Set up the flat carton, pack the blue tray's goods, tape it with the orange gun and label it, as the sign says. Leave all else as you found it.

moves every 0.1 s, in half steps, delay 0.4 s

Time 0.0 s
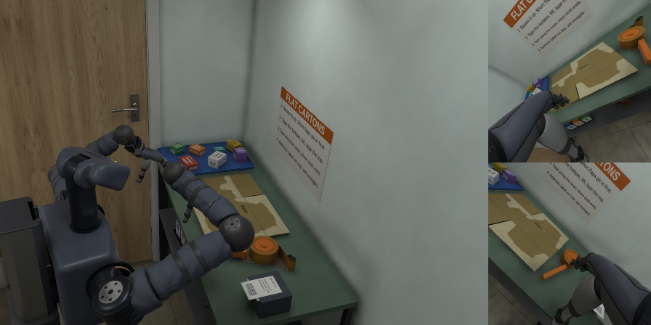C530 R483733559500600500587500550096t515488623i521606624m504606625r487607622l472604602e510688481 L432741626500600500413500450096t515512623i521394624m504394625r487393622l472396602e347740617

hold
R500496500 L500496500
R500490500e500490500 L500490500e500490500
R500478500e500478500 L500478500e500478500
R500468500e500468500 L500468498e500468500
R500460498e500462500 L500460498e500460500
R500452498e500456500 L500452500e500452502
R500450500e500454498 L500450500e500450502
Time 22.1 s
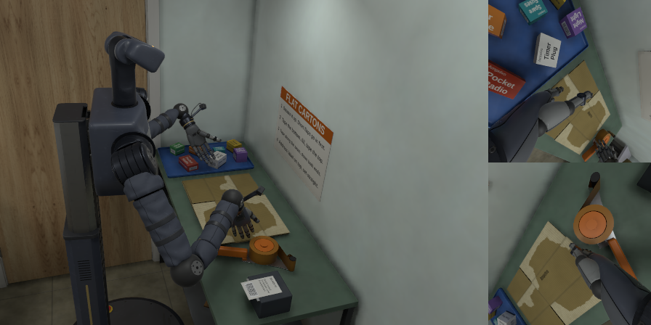C530 R516754601487534593545586475028t555604574i526640601m504654602r482645597l461621588e478731491 L480746703551510414471409472047t577421590i526362603m504357611r484366608l466389597e395734678

R500524502 L505560485t496499501
R500536502e492504500 L506578480t498499500
R500542502e490504500 L507564484l499496495
R499536506e491508504 L506540487
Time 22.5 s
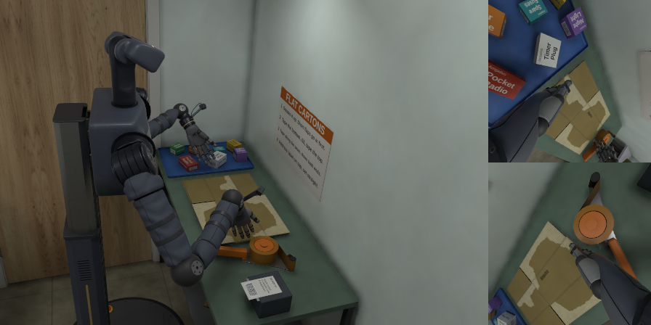C530 R516755601487534593545586475028t555604574i526640601m504654602r482645597l461621588e478731491 L480746703551510414471409472028t559397574i526360601m505348603r483356599l461379588e395734678

R493518516e494510513 L505518483t501500500
R493498516506500501500e495506505 L505506483498500500500
R498486502520500506500e491498485 L504502487t499500500m499500500
R503478493529500511500 L504502487496500499500t497499500
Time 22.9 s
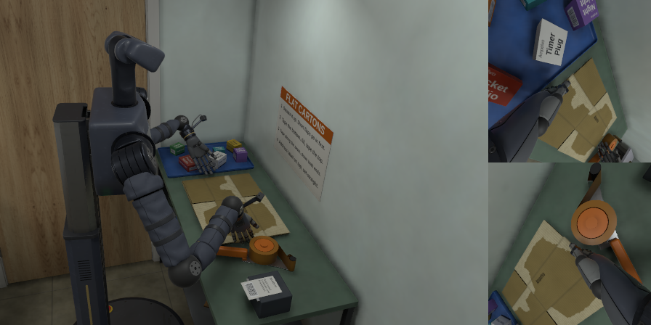C530 R516762602487534593545586475028t555604574i526640601m504654602r482645597l461621588e476731491 L481760700551510414471409472028t556396575i526359601m505346602r483355597l461381590e396737673

R502474491533500512500m500497503r500497503 L505504485r499501502
R500470500531500510500 L506504480491502498500t496498500
R496468513524500508500m500494506 L510504476489502498500t501500500m498503504r498503504
R492470524520498506500m499495506r500493509 L511506473487502496500r497503504
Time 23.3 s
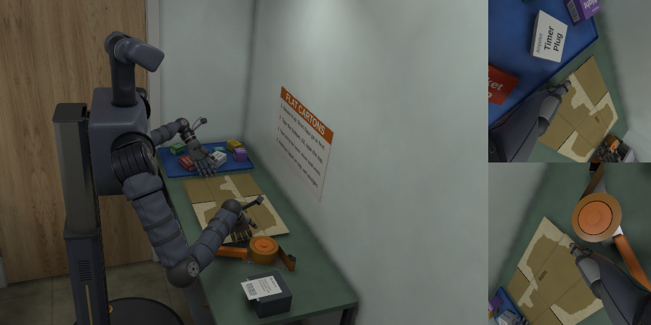C530 R516762603486526596543589482029t555604574i526640601m504657598r482648594l461621588e475732491 L482761697551510415471409472029t557397574i526359601m506345601r483354596l461379588e396738671

R489476529518498507500m499493509r499490512 L511508471485502495500m497505506
R487480529m499491512r499488515 L509508472483504495500t502501500r497506508
R487486529515498505500m498489514r498487517 Lt501500500m496507509r496508510
R489492527m498488516r498485519l500499500 Lm495510513r495509512
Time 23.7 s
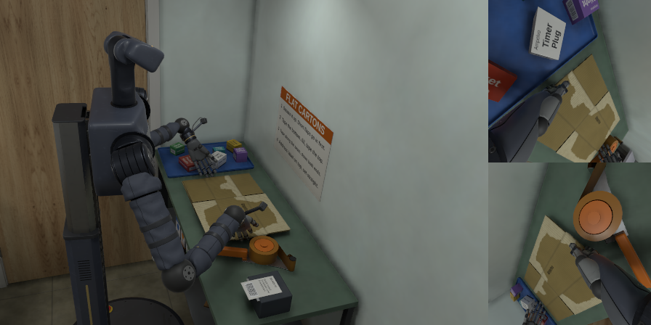C530 R517756601486511598538592495031t555604574i526640601m505660592r483652588l461621588e473731486 L483761696552511415471409471030t554396574i526359601m506342596r484350591l461379588e395738670

Rm498486517r498484520 Lt499500500m495511514r495511513
Rm498486518r498484519 Lm495514516r495511513
R490484524515496505500i501503496m498485518r497484519l499504495 L508512480m495514515r495513515
R494470520513494506500m498485518r497483519 L509510482481504496500m494515516r494512513
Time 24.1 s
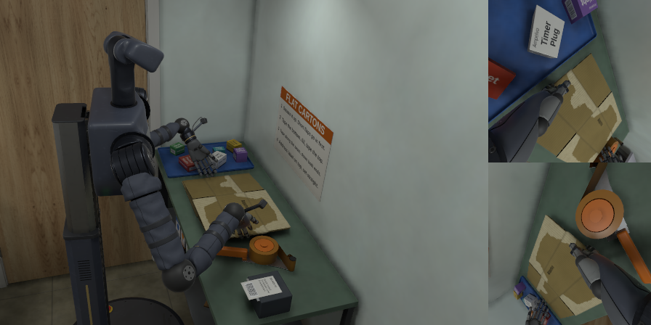C530 R517754602487511599538592495032t555604574i526640601m505661590r483653586l461621588e473731487 L483760695552512416471409469032t557396574i526359601m506340593r484348588l461379588e395739669

R494456520509494502500m498485517r498482519l499504495 L509510482483504495500m494513514r494513514
R490448524504496501500m498483517r498483517 L506508480483506497500r495514514
R487448529498496500500m499484515r499484515 L506508478483506497500m496513513
R486450531494496499500 L506506476m496513513r496513513
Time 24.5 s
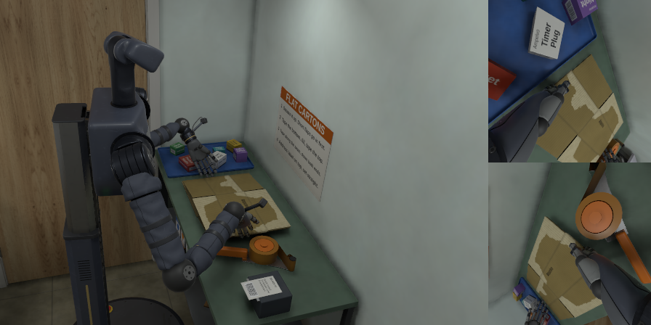C530 R517752601487512598539592493030t555604574i526640601m505658595r482650591l461619590e473731487 L483761695553513416472409468030t555396574i526359601m506343597r483350591l461379588e395739669

R486448531496496499500m499489509r499489510 L507506472m496513513l500501501
R487444529500498502500m499490508r499492507e532492528 L510504467483504497500m496513513r497512512l500498497
R489444529505498505500m499491507r499494504e530490527 L512502465m497513513r498512513
R489448529m499495504r499497502 L513500463484504499500r498513513
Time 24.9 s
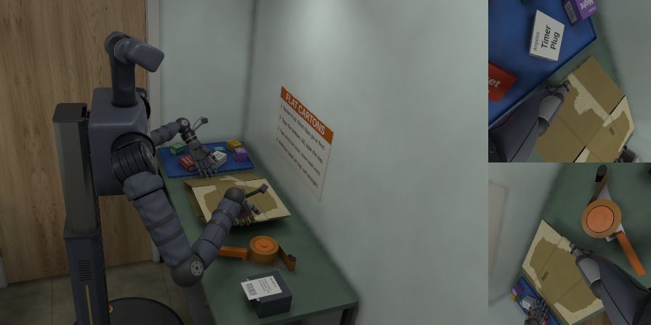C530 R517743603487521597541590486025t555604574i527640601m504648607r482639603l461620588e478729489 L483761696552515416472410467029t555396574i526359600m504345600r481354595l461379588e395738670

R487452529507496507500m499497503r499499501 L515498462r499513513
R488456531m498499502r499499501 L517498460485504499500m499511511r500513512l499498497
R488462531m498500500r499500500 L515498460482504500500m499509509
R490466531505498505500m498502499r499502498 L514498465477504498500r501511510
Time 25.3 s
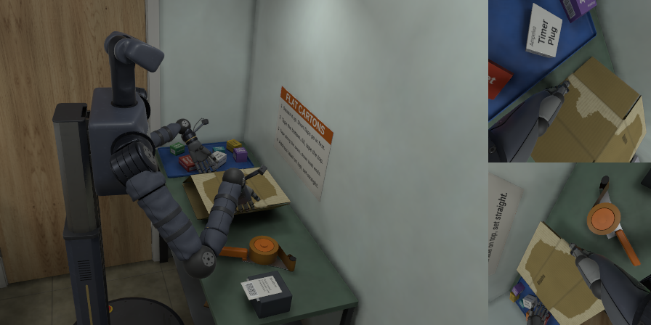C530 R515731608487526596542589482022t555604574i527640601m505643612r482635607l461620588e487726495 L484762693552515416473410467028t555396574i526359600m502348603r480356598l461380588e395739669

R488474533m498503497r499502497 L514498469473506495500m500509509r501510509
R488482535m497503497r499503497 L515496473470504494500m500510508
R489492529m497502497r498501499 L512496479475504495500m500509508r501508507
R493498516m497502497r497502498 L507498484483502495500m500507506r501506505
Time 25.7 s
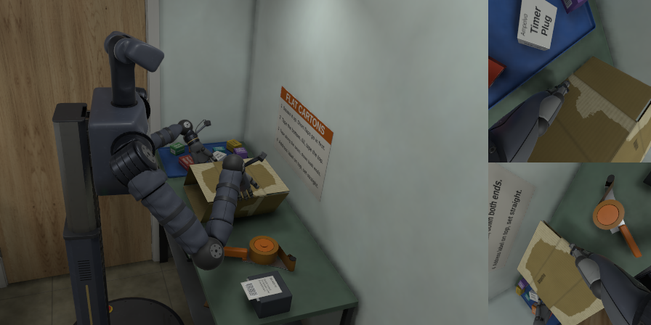C530 R514722613486526596542589482024t556604574i527640601m505646610r483637606l461620588e492724502 L486761688551513415474408470027t555396574i526359600m503349605r481359602l461380588e395740667

Rm499502498r499501499 Lr501502501
R498498498505500503500r499502498 Lm501501501r501500500
Rm500501499 Lm501500500r501499499
Rm501501499r499501499 Lm501499499r501498498
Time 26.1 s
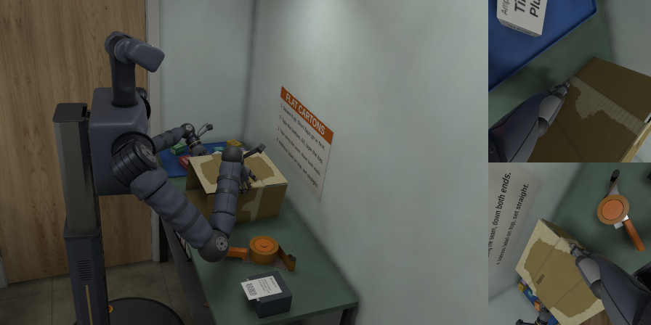C530 R512718619485525596540590483026t555604574i527640601m503650605r482641601l461620588e495723509 L488760685549501413472405483024t555396574i526359600m503356611r481365608l461380589e398741667

R501500504r500501499 L504498497496500499500m501498498r501497497
R498496509507500503500m501500500r500501499 L505500493491502498500m501498497r501496496
R495492515513500504500i500503496 L506500489485502495500m501497497r501495496
R494496520518500507500m501499501 L504502489480500494500m501497497r500494495
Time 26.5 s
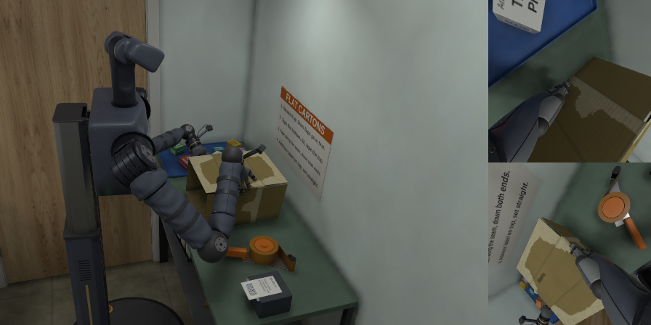C530 R511718618485524596539591484027t555604574i527640601m503653602r482644598l461621588e495724509 L488760684549499413471405485025t555396574i526359600m504354610r482364607l461380589e399741666

R493502526520500506500r500499501 L503504493480500494500m500497497r499495495
R488508533520500506500m501498502 L498504502480502494500m499497496
R485514540520500506500r500499502 L498506509478502492500m498497497r498498497
R486518542520500506500e474524515 L496506511478500492500r498497496
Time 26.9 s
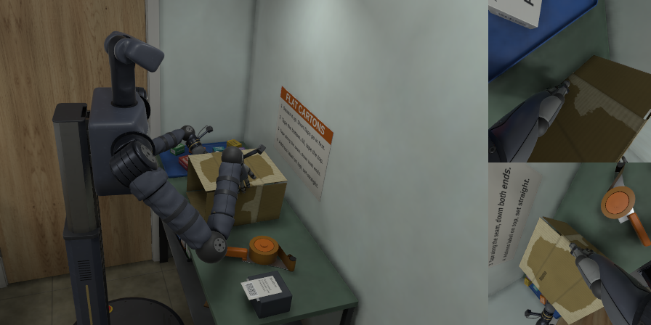C530 R511716621484518597538592489028t555604574i527640601m504655600r482646596l461621588e494725510 L489759683549492413469405492027t555396574i526359600m505350605r484359602l461380588e400741666

R486522542518500507500m499499501r500499501 L496504513478500492500m498499499
R486524542513500506500r501498502 L494504511478500494500r498497496
R484524546511500504500m498500501r500500499 L496504511480502494500r497498496
R484524546m498500501 L496504511482502493500m499501501r498499497
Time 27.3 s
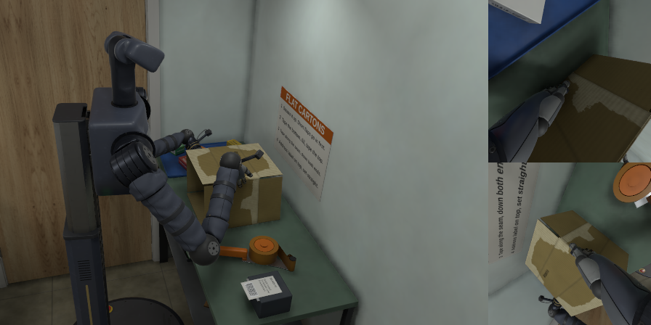C530 R508718628484504599533594502027t555604574i526640601m506653602r482646597l461621588e489730513 L488760685548479415465406504029t555396574i526359600m505345600r484356598l461379588e402742666

R487520537m499501499r499503496 L496504511485500495500r498499497e509494513
R496506511m499500500r500503495 L496502503493500497500i501498497m499501502e494494511
R505490483r500500499 L501498494504500501500m500501502r499499497e485494507
R514476457498500500500m499500500 L503492485513500506500r499498496e479498498
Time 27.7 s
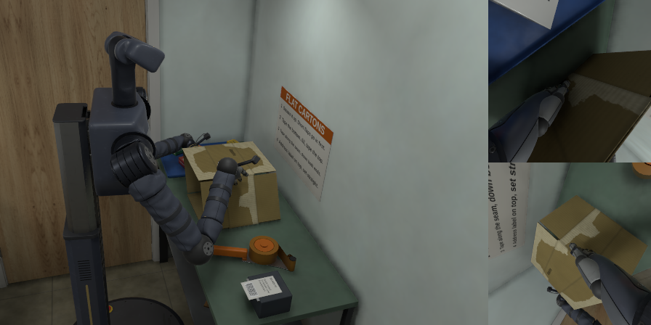C530 R505722638483494598530595511027t555604574i526640601m505653603r483642601l461621588e484734518 L487760688546466418461409516029t555396574i526358599m504345600r482354596l461379588e406741667

R516476446495500497500m500501499r500499500 L502490481519500504500i501496495m500501500r500497494
R506494456499498484500m500500499r499504495 L495488483521498492500i501496495r500497494
R492514471503498475500m501500500r499505493 L485486487522498479500
R485524476504498471500r499506492 L482484489524498475500i500498497m500501501r501498497
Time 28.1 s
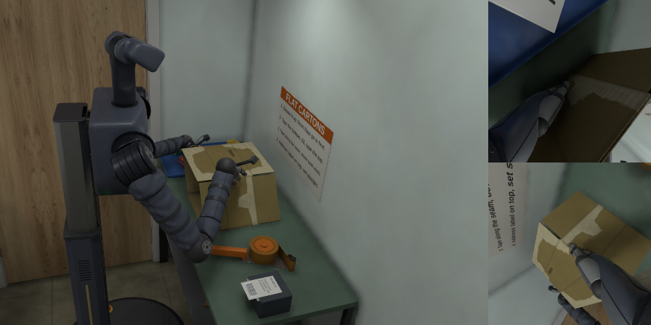C530 R505723638484494598530595510028t555604574i526640601m504653602r483642602l460621588e482735520 L487760688546464419460410517029t555396574i526359600m504346602r481355597l461379588e405740669

R485526476504498469500r499505492 L482486489524498475500i500498497m500502502r501499498
R487530476504498469500r499504493l500499500 L481488487524498475500m501500501
R488530478504498469500r499504493 L483492487523498473500i500498498r500498498l500501500
R490532478504498469500r499503494e471504457 L484492489523498473500r500498498
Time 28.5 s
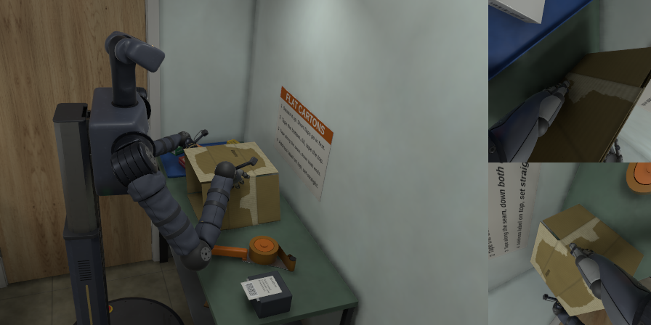C530 R505723630482497598542590510028t555604574i526640601m504654602r483642602l460621588e482734511 L485758684545474414453412502030t555396574i527356597m504346601r481354596l461379588e400741666

R490532478506498470500r499503494l499504495 L484494491524498475500i500498497r500498497l500498497
R490534478506498470500r500502494 L486496491524498475500l499496495
R491534477504498471500r499503493 L488498492524496475500i500501500
R493536477504498471500r500501496 L488500492524498475500i500502502
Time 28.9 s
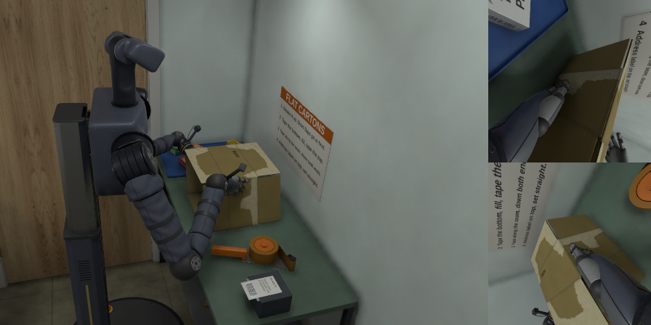C530 R502729625480499598562577514028t555604574i526640601m504654602r482644598l461619590e475737503 L481756682542482411437424486030t555396574i527356597m504346602r482354597l461380589e394742660

R495538476504498469500r500499503 L488500492524498475500r499498498
R496540478504498469500 L491500494523498473500e484500481
R498540478504498471500r500499503 L491504496524498475500e480496490
R498540478504498471500m499500499r500498502 L491506498524498475500r500499498e486498489
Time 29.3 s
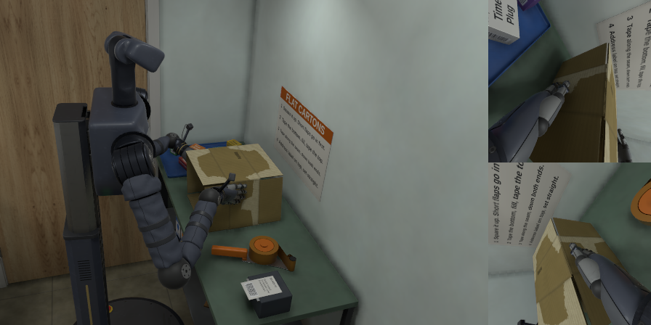C530 R500736620478500598578560518028t555604574i526640601m505654602r482647593l460621588e469737494 L478755680541491409425441472030t555396574i527356595m505347602r483356599l461380589e391744653

R500536480503500473500 L493504497520498478500r500500499e488498490
R500522488501500484500 L498504498512498488500r500501501
Rm500500501
Rm500500501 L500500500
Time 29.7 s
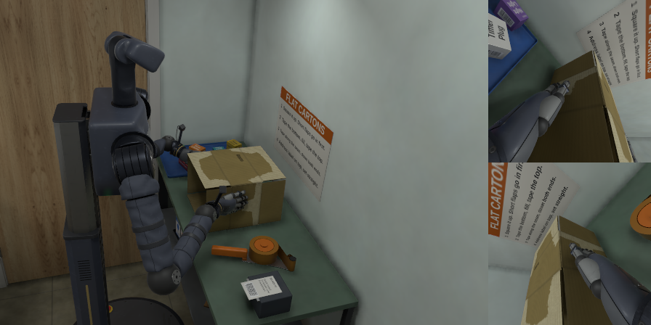C530 R500745615477502597589540521028t555604574i526640601m505654602r482646597l460621588e462737489 L476756679542500409416462462029t555396574i527357597m505347602r482354596l461380588e388744649

Ri500503496 L500500500500500500500
R500500500
Ri500503495
Ri500503495 L501500496
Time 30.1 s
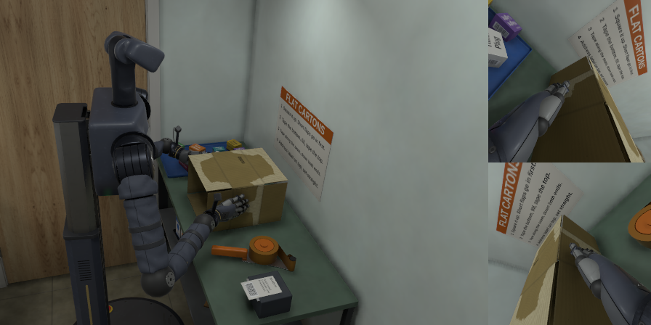C530 R499749612477504597593530521028t555604574i526641600m504654601r482645597l460621588e458737487 L476757678543503410413472458029t555396574i527357597m505347602r482355597l461379588e387744648

R504500497500498500500i500503495 L504498481e483496495
R504500499i501504494 L510498466500498500500e470492494
R498500511i501504495 L511500463e469488496
R492500524i500500499m500501498l500499500 L510500467e474488501
R489500529 L508500476e480492502
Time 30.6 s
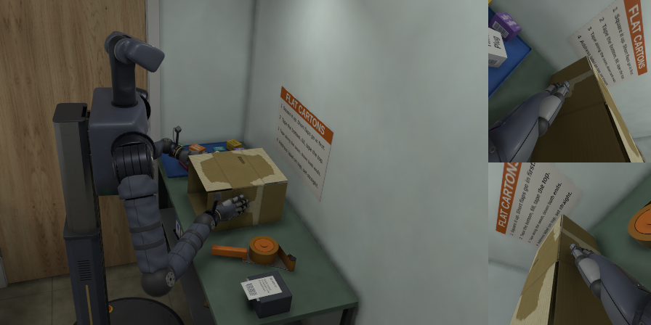C530 R499749612477504597593530521029t555604574i526642599m504654602r482645597l460621588e458738487 L476757678543503410413473458029t555396574i527357597m505347602r482355597l460379588e387744648

R493490526501498504500i500498502 L509492482498500502500m500499498e480490510
R503456516498498513500i500501499m500497503l499504495 L513458483494502511500e471480530
R516422509494498522500m500497503 L518422486492504520500r501501501e471474550
R522414508491496528500i501501498 L522412490489506527500i501502503m500504505
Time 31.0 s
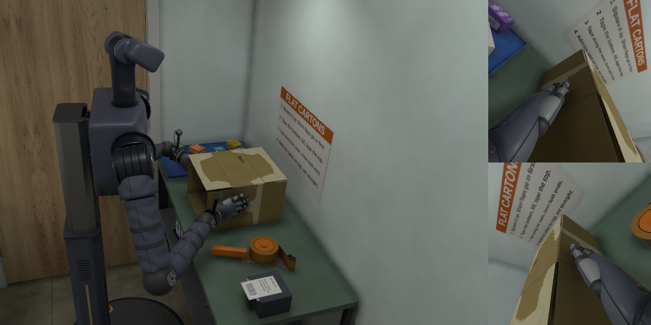C530 R499749615476504597593530521030t555604574i527643598m504655600r482645597l461620589e459738489 L478757670544503410414473457030t555396574i527357597m505345600r482355597l460379588e381742647

R526420509492494532500i500500499m500498503r501498503e597458506 L525418493488506531500
R529426511492494534500i500498501m501496505e596452512 L527424495486504533500i501503504m500505506r501502502
R531428512490496534500i500500498r501497504e589452517 L530428496484504534500i501504505m500506507
R533434510490496534500i501500498m501495506 L532432496484504532500i501505506m501506508r501503503l500501501
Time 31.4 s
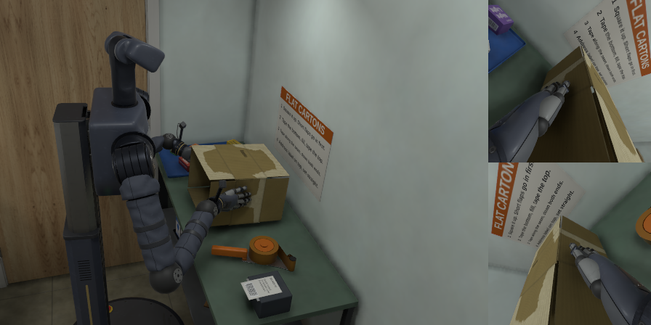C530 R502739617478505597589541518031t555604574i527644597m504657597r482647595l460620589e463738491 L481746669545505411418462457033t555396574i526354593m504342596r482354596l460379588e375738652

R533440512492494534500i501501497r501497504 L534436495486506531500m501506508
R535446512492494534500i500501496m500495506r501496504 L534442495486506533500i501505506m501507509l500498497
R535450514493496536500i500501495m500495507 L536448497484504534500m500509510r500502503
R537458513495496536500i500501496m500494508r501495506 L538454497484504532500i501505506m500510511r500502503
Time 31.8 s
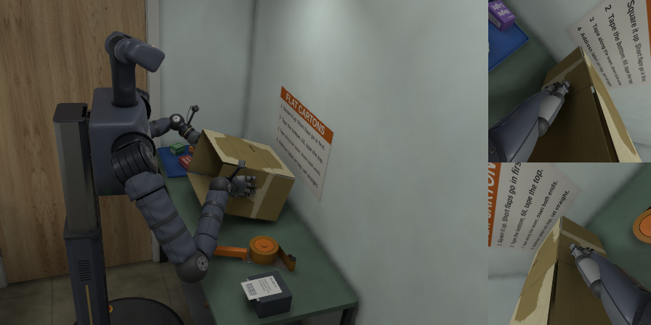C530 R509724618477508597576563513031t555604574i527643598m504656598r482647595l460621588e481729493 L487731669544508410431439461033t555396574i526354594m504343597r482355596l460379588e375731669

R537464513495496536500i500500501m500493509 L538458497484506532500
R538468515495496536500i500502500m500491511 L538462497484506532500i501504504r500501501
R538474517495496536500i500500502l500502497 L540468496484504532500i500505504m500509509r500500499
R538480517495498536500i500498502m500491511r500495506 L540474498482502532500m500509510
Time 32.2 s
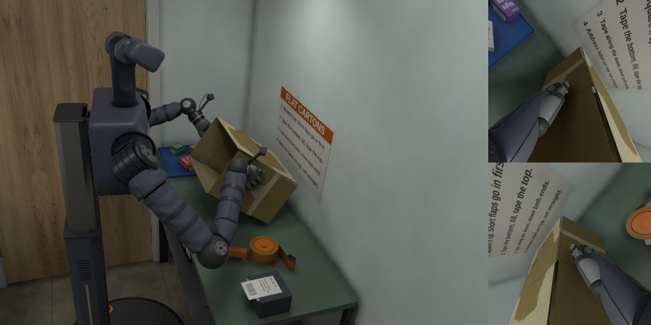C530 R518714619474511596558581506031t555604574i527644594m505657597r482647594l460621588e495720499 L494720670541511410449421467031t555396574i527356596m504345600r483356598l461380589e384722687

R538486517497498535500m499490511 L542480498481502530500m500510510r500499499
R538494517497498535500m499490511r500494506 L542486498481504530500i500505505
R538500517497498537500m499490511r500494506 L545490499481504530500r500499499
R540508517497498537500r500494507 L545500499481502530500m500510510
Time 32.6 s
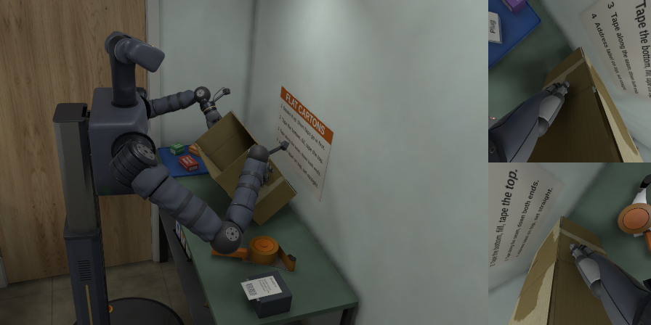C530 R527709620471513595536593498032t555604574i527645594m505657598r483647595l460621588e504712506 L502713671538513408470408475030t555396574i527357597m504346601r483357599l461380589e397710701

R540516517497500537500m499490511r500493507 L546508497481502530500
R540520517495500536500m499489511r500493507 L546512495480502532500i501504505
R538526517495502536500 L546516495480500532500
R536542517497502537500 L546532495481500530500i500505506
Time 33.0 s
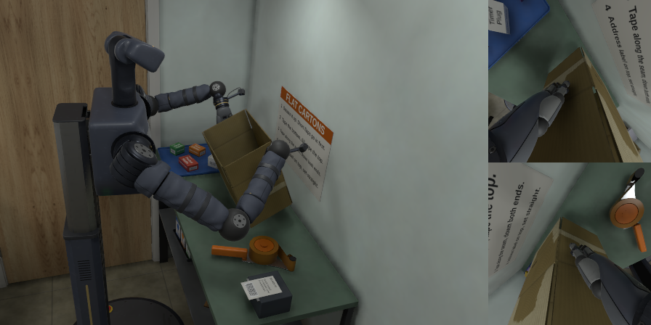C530 R536709622468514594512599489030t555604574i527643596m505655600r483645597l461621588e509706514 L510712673535514407494402483029t555396574i527358597m504346601r483356598l461380589e412703707

R532552516499502535500m500489510r500494506 L544544494483500526500i500504505m501510510
R517538515502502522500 L529534490487500515500i500503504
R502518510 L511516492
R497504496r500495505 L496504503491500498500i500503504
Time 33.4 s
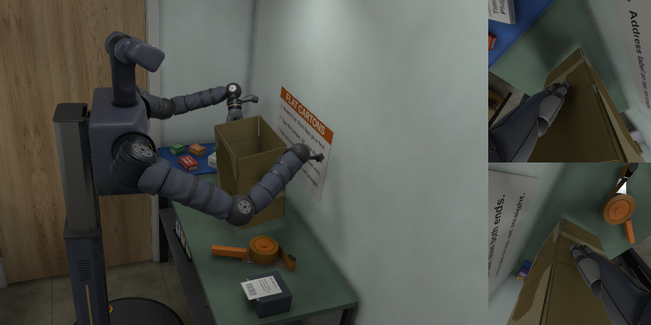C530 R546715623465515592487597480029t555604574i527643596m504653602r482643599l461621588e512701525 L519716675531514406520402492029t555396574i527357597m504347602r483355597l461380588e429703705

R502498479m499491509r500496504 L491498518i500502503m500510510
R512496465 L490496533i500501501
R517500460m499496504r500504497 L489498539i500499498e488488511
R511500473m500504497r500506495 L491498526i500497496m500496497e490488510
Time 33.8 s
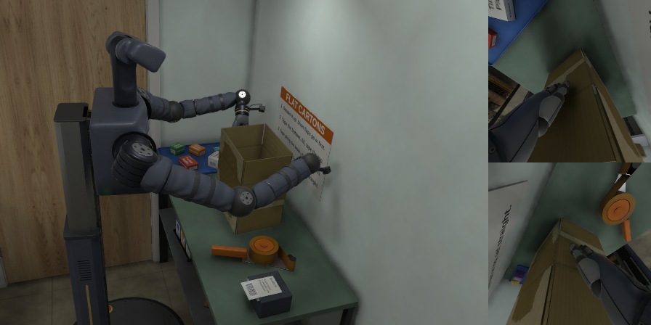C530 R550723623463513592476594476028t555604574i527643596m505651604r482642601l461621588e512699533 L523723676529514405531405495029t555396574i527357598m505347602r483355597l461379588e439704701

Rm501508492r500505494 Li500497496m500492492
Rm501509491 Lm500492492
Rr500502497 Li500497496
R503496493r500503497 L499494506
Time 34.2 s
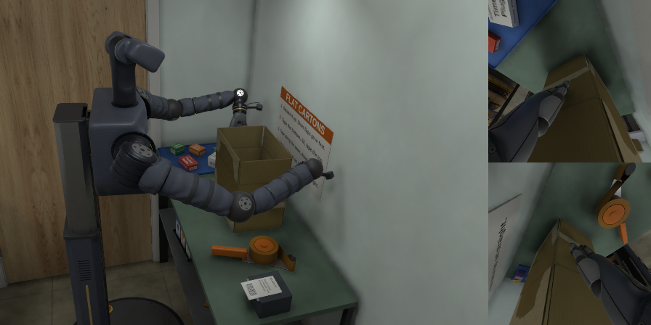C530 R552722617464510593475595480024t555604574i527643596m504644611r482641602l461621588e512700528 L521722682530511405530405498023t555396574i527360602m505356611r483355597l461379588e438703702

R509478472500498498500r500503497e506486476 L493472526501502496500
R511466453501496494500r500502497 L490454541504504491500e496462519
R504486456502490487500r500502497 L496462531507510482500e497464517
R494516471503482483500r500502498 L507478515511516473500
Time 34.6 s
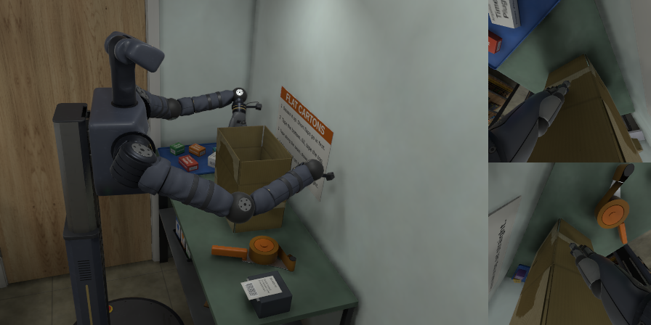C530 R552722616464510593475595480029t555604574i527643596m505653602r483643600l461621588e512700528 L520722683530510405529404499028t555396574i527360601m505347603r483355597l461379588e437702703

R494530479504480481500 L514490508511518471500
R497530482504482481500r500501498 L514490508511518471500l500501500
R493528483502482479500r500501499 L511490504511520471500
R490526482502480479500r500499501 L509486502511520471500l499498497
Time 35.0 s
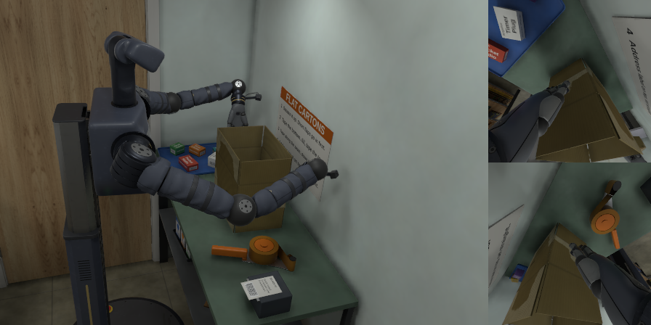C530 R553719608460512591482596480029t555604574i527643596m505653602r483644599l461621588e513698522 L519715689525511404520402494028t555396574i527360601m505347603r483355597l461379588e437697706

R492524481504480481500 L509486502511520471500l499496495
R495524483504482481500r500499501 L509488502511522471500
R495522487502482479500 L509490502511522473500
R495520487502482479500 L509488502509522474500
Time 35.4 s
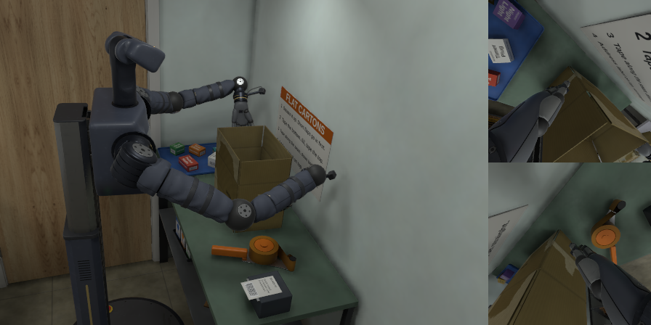C530 R551725604449516584500598481029t555604574i527643596m505653602r483646596l461621588e512700519 L521713690514515402497401484028t555396574i527360601m505347603r483355597l461382591e439696706

R495518487504482481500 L509488502509522474500
R495518487504482481500l500499500 L506488501509524474500
R495518487504480479500 L506488499509524474500
R496518489502480479500 L506490499509524474500
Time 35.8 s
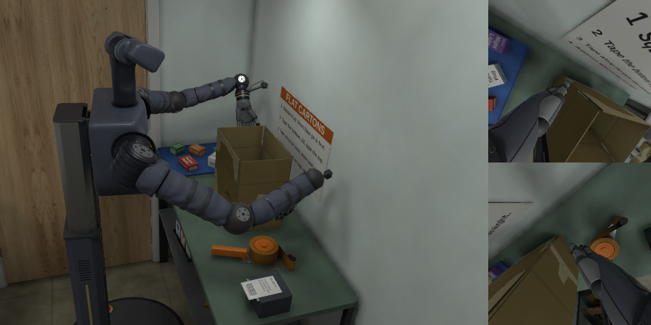C530 R550731600440523577517597485029t555604574i527643596m505653602r483645597l461621588e511702516 L523710691502521402473406479028t555396574i527360601m505347603r483355597l461380589e441695705

R496516489502482481500l499504495 L506490499509524474500
R496514489504482481500 L506488499509524474500
R494514489504482481500 L506488499507524474500
R494514491504482479500 L504490497507524474500
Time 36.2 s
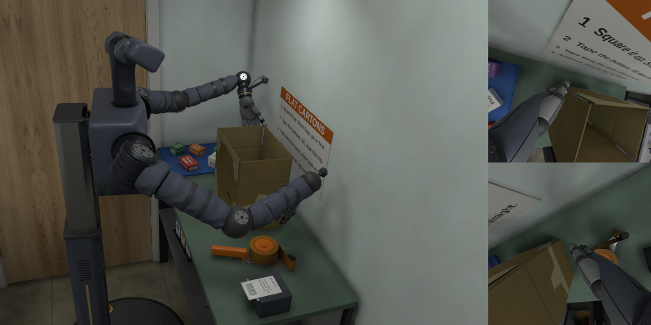C530 R549735597434530569533594491029t555604574i527643596m505653602r483645597l461618591e510703514 L524708691489529405452415480028t555396574i527360601m505347603r483355597l461380588e444694704

R497512493504482479500 L504490497507524474500
R496512491502482481500 L504490497507526474500
R496512491502482481500 L504490497507526474500
R497512493504482481500 L503490495510526476500
